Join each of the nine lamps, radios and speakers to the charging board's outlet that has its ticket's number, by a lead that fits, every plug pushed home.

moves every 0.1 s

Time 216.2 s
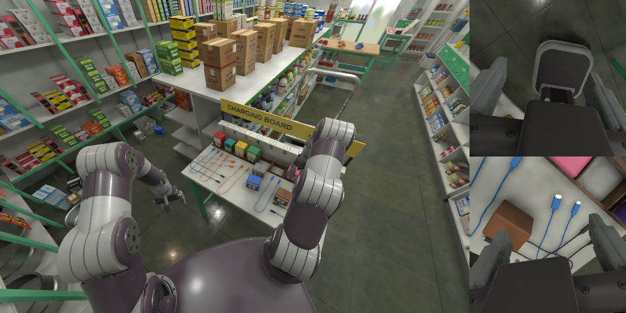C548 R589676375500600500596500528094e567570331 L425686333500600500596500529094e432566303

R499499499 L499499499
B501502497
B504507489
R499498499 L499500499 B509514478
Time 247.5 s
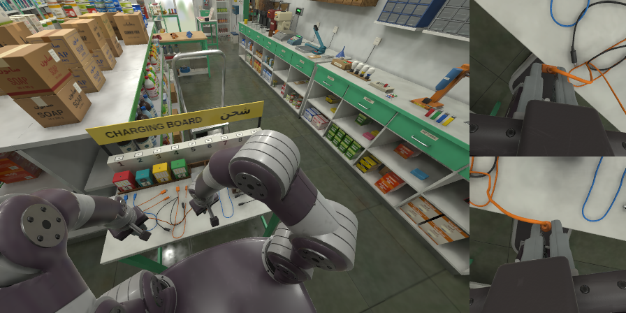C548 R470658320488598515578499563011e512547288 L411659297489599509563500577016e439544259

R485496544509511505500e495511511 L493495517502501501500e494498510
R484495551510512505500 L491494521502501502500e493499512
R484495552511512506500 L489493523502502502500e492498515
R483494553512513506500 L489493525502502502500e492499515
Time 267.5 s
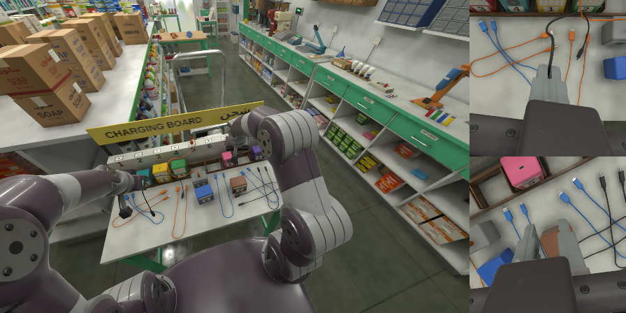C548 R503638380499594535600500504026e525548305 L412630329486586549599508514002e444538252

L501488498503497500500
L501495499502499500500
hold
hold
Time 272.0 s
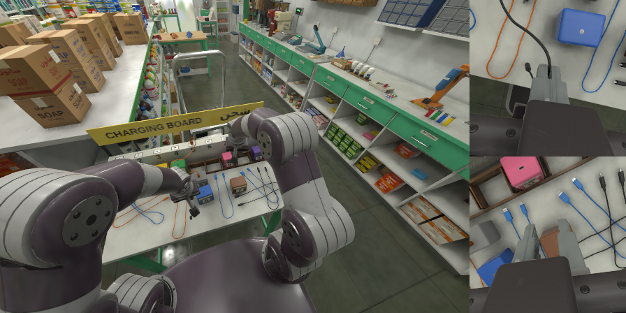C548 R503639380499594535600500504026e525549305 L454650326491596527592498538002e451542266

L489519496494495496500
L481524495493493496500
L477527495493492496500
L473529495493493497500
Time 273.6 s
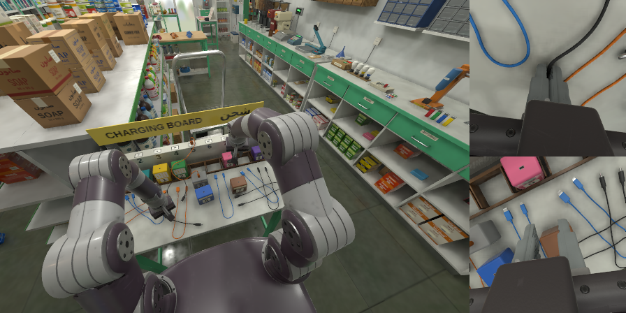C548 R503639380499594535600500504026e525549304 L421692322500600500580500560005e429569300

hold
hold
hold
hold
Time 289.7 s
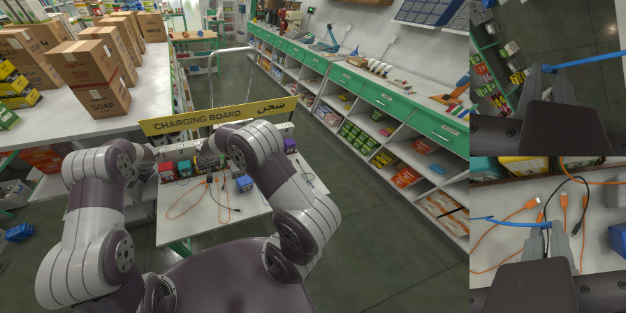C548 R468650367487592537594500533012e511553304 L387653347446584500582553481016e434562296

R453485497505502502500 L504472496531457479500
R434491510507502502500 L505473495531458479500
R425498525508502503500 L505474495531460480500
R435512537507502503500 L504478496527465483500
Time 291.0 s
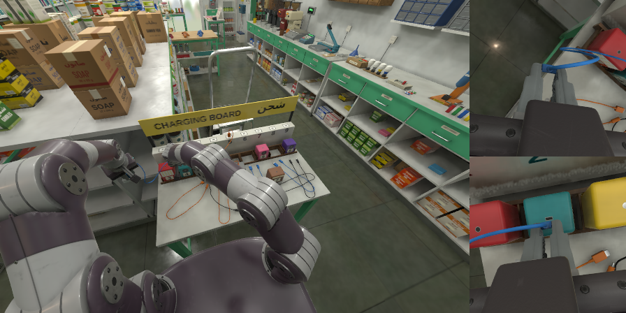C548 R431663384485586548596500529012e486581316 L390638345474593526570500572016e432548276

hold
hold
hold
L502499499
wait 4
R501500500
R501501501
R501503502
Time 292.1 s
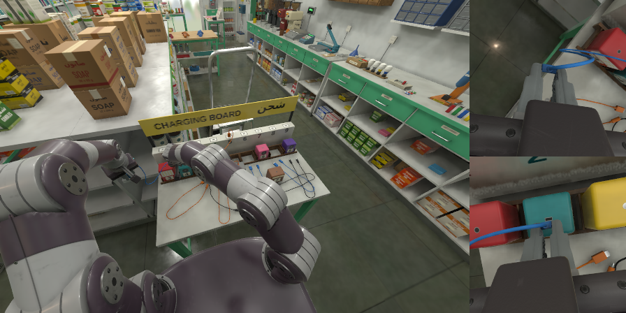C548 R431663385485586548596500529012e486582316 L390638345474593526570500572016e432548276

R501503502
R501503502
R500503502
R500504501
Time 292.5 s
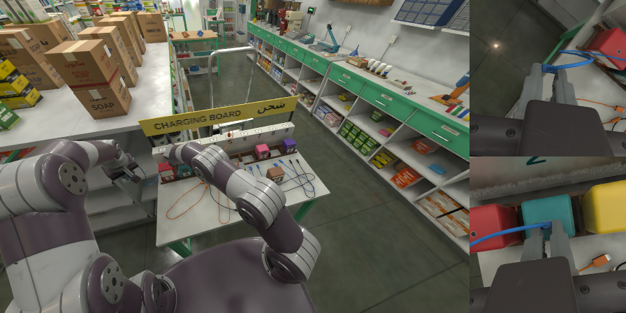C548 R431665386485586548596500529012e485584317 L390638345474593526570500572016e432548276

R501504500
R502504499
R502504499
R502505499
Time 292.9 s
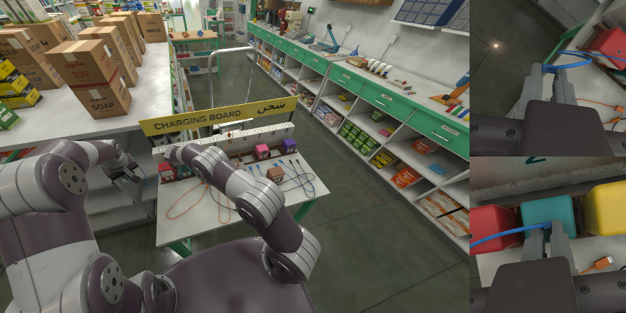C548 R430667386485586549596500529012e485585317 L390638345474593526570500572016e432548276

R501507499
R501508499
R501509499 L501499500
R502510499
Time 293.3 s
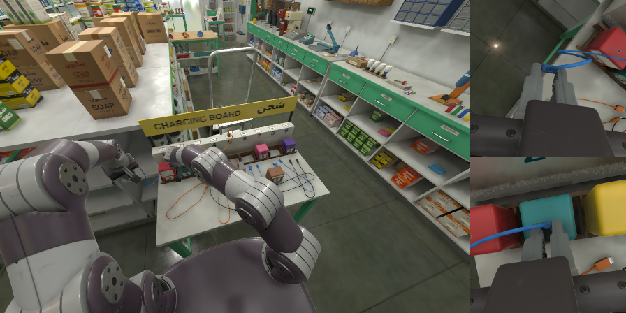C548 R430668387485586549596500529012e484586318 L390638345474593526570500572016e431548277

hold
R502506498
R502504498
R501503498
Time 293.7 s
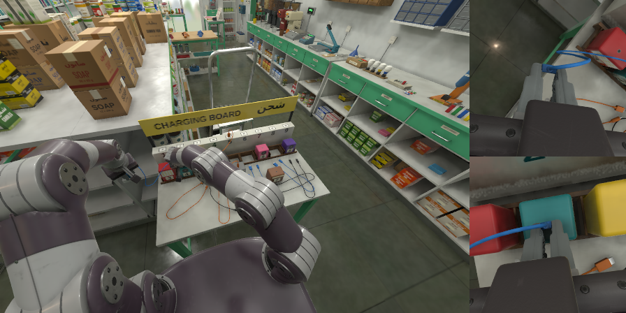C548 R430668387485586549596500529012e485586318 L390638345474593526570500571016e431548277

hold
hold
R502501498499500500515
R502499498
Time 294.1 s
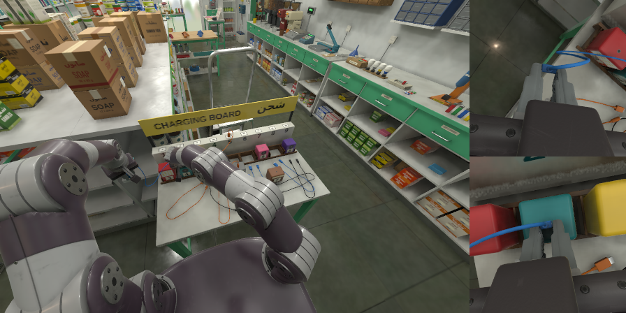C548 R431669386485586549596500529026e485586318 L390638345474593526570500572016e432548276

hold
R501495497
R504487491
R507477484
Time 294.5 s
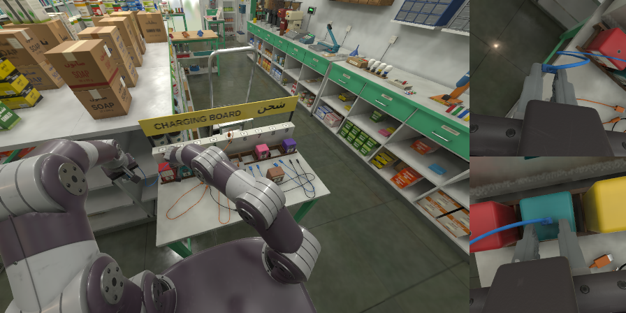C548 R431666385485586548596500529027e486583316 L390638344474593526570500572016e432548276

R517468479 L503499499
R529464478498501499500 L507498500500501500500
R546466482496503499500 L518498504500504500500
R561471489495505498500 L530499508500508500500
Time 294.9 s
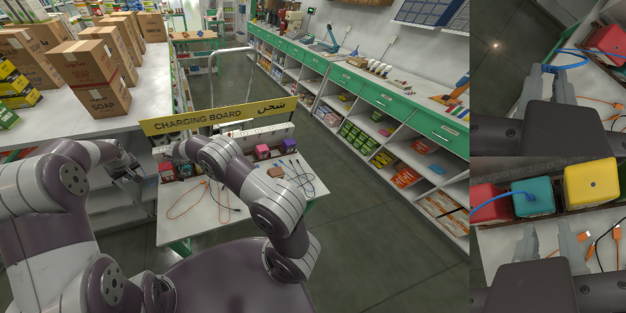C548 R443653377486587547596501527027e496567309 L393638346474593527572500570016e433548276

R570476494494506498500 L542499511500511500500
R573479497493506498500 L549499512500512500500
R574480498493506498500 L551499513499513499500
R572481498493506497500 L550499513499514499500
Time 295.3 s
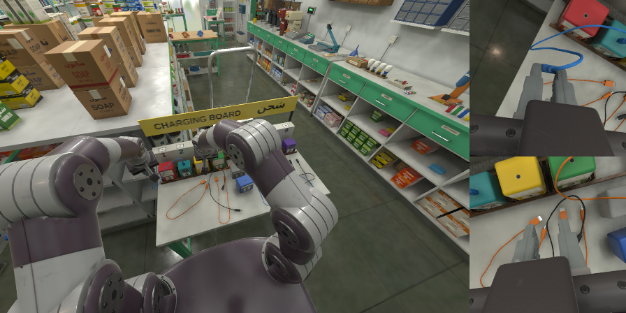C548 R472643375491591541598501520027e512553305 L412638351479593530582501557016e439547277

R561484498494505497500 L544499511500512499500
R546488498496504498500 L536500508500509499500
R528492499 L522500505500506499500
R512496499498501499500 L510499502500503499500
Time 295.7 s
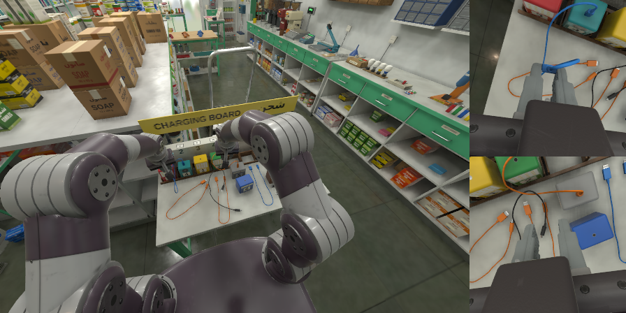C548 R492638375494593536599501515027e522547302 L427638355483593532590501544016e443547278

R503498499 L503499500
R501499499
hold
hold
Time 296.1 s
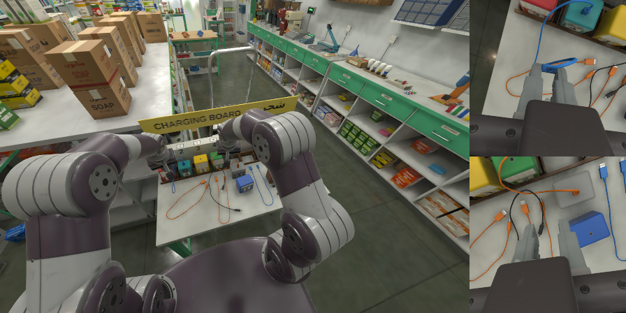C548 R493638375495594534599500514027e522547302 L428638355484594532590500544016e444547278

hold
hold
R499500499 L499499499
hold
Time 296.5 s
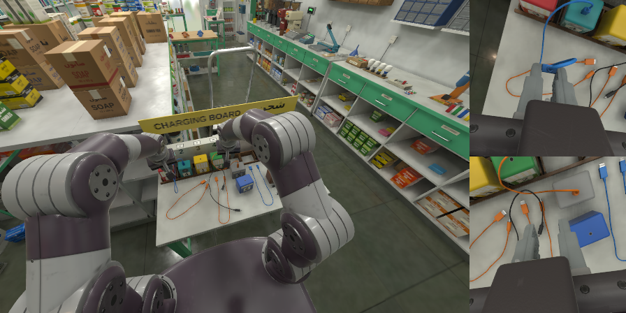C548 R493638375495594534599500514027e522547302 L427638355484594532590500544016e443547278

R500499499
hold
L500499499
hold
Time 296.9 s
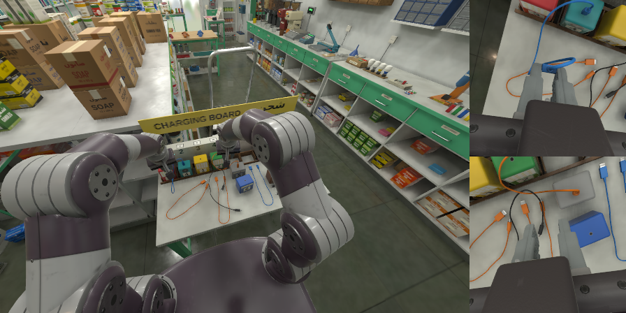C548 R493638375495594534599500514027e522547302 L427638355484594532590500544016e443547278

hold
B500497500
B501485500
B502469500
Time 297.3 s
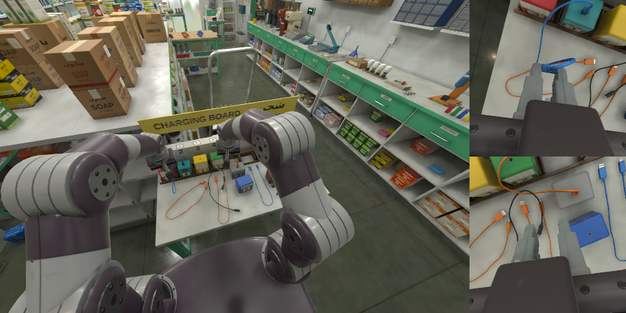C548 R494638375495594534599500514027e524547303 L428638355485594532590500544016e446547279

B502457500
B502454499
B503458499
B502470500
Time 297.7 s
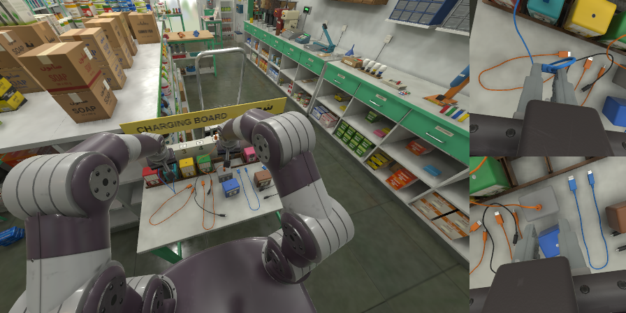C548 R492638374494594534599501514027e520547302 L427638355484593532590501544016e441547277

B501487500
hold
hold
hold
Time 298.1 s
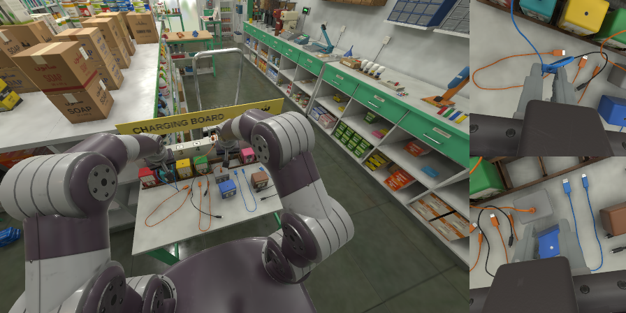C548 R492638374495594534599500514027e522547302 L427638355484594532590500544016e443547278

hold
hold
hold
hold
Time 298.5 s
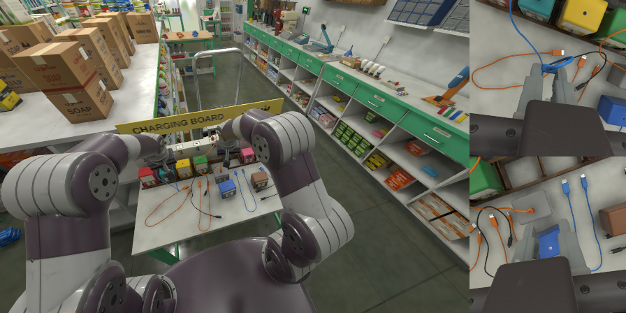C548 R493638375495594534599500514027e522547302 L427638355484594532590500544016e443547278

hold
hold
hold
hold
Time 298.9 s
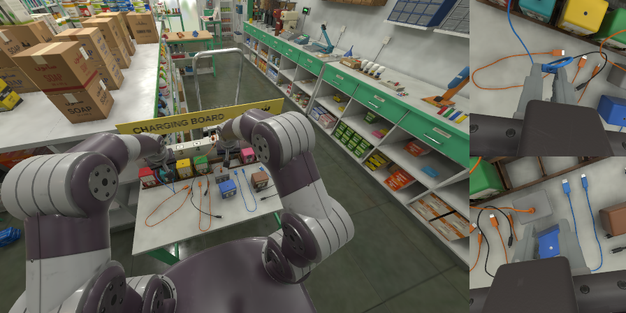C548 R493638375495594534599500514027e522547302 L427638355484594532590500544016e443547278

R517499505500504500500 L517499505503502501500
R533499512500509500500 L535498515505505502500
R541499515501511500500 L551498534508507503500
R539500514501510500500 L557498553509509503500
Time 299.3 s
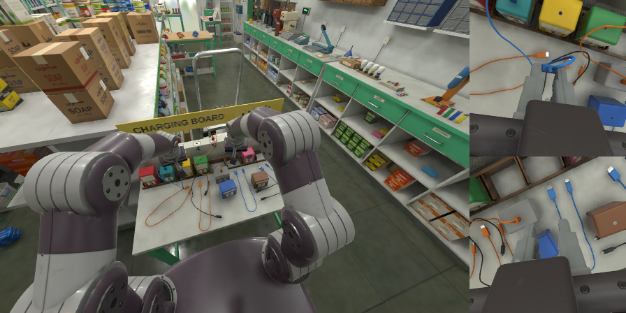C548 R502638378498594534600500506027e526547304 L437637360483591537592501540016e449549281

R524500509500506500500 L546498568509509502500
R508499503 L527499575508507501500
L504500573
L487502566
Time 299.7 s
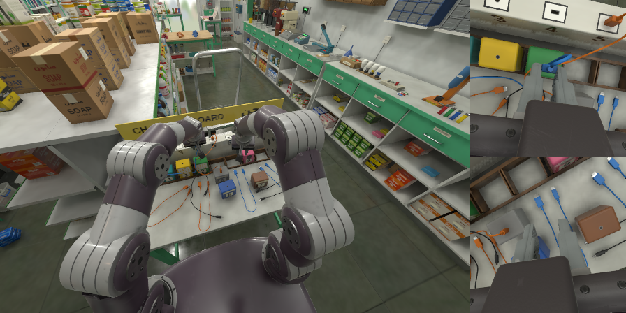C548 R510638381500594535600501499027e527547304 L453638389485587547595501530016e453563301

L483510553
L486518539
L492520522
L496518508
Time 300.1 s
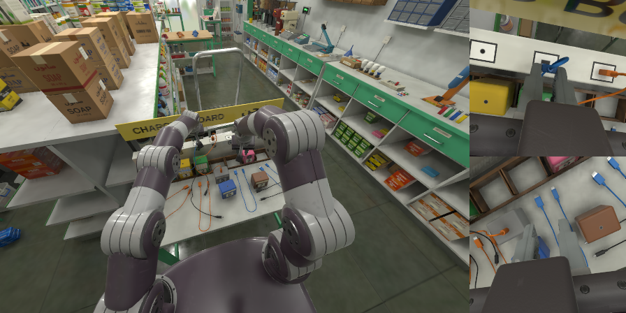C548 R510638381500594535600500499027e527547304 L447643410485587548596500529016e452580315

L498510501
hold
hold
hold
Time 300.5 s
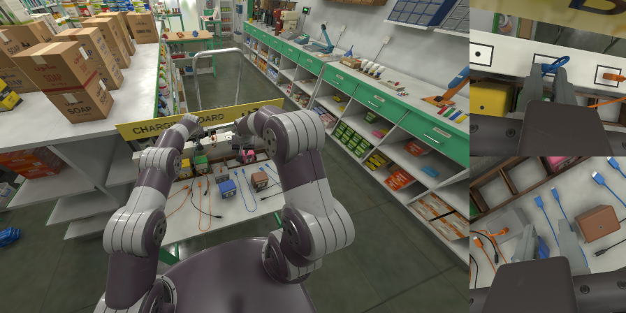C548 R510638381500594535600500499027e527547304 L447647411485586549596500529016e451581315

L502500498
L505501498
L508502498
L510503497
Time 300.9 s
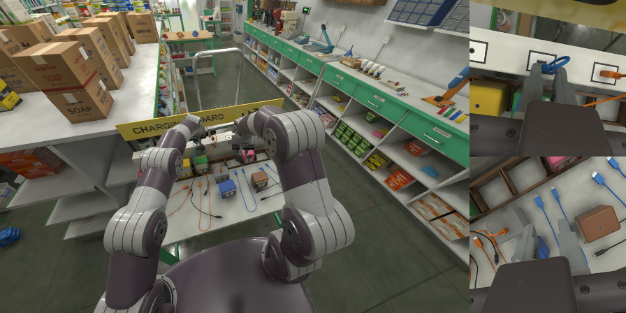C548 R510638381500594535600500499027e527547304 L449648411485586549596500530016e452582315

L509504497
L506504498
L502504498
L499503499
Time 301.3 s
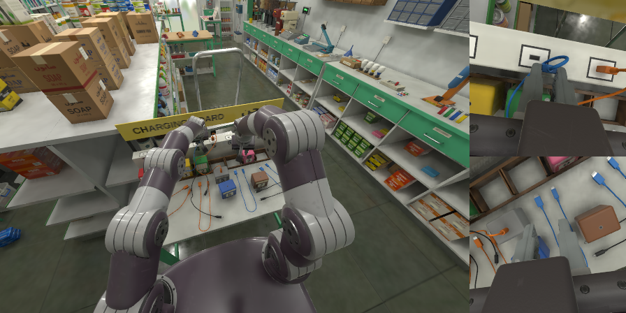C548 R510638381500594535600500499027e527547304 L451650410485586549596500529016e454582315

L494501500
L490500501
L487499501
L486499502
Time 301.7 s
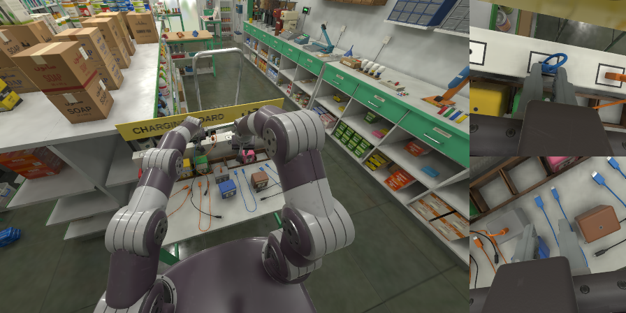C548 R510638381500594535600501499027e527547304 L447651411485586549596500529016e452583316

L486499502
L488499501
L493499500
L498499499
